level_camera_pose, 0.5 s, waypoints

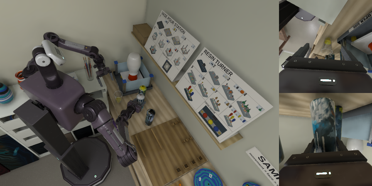R 107 1038 756, 54 26 80, -84 6 55, 64. L -188 1012 916, 32 86 -39, 68 8 73, 110. Base. Camera 1174, 7 78 63, 100 -9 0
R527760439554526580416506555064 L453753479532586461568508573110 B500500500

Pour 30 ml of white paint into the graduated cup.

R528766438554526580417500556054
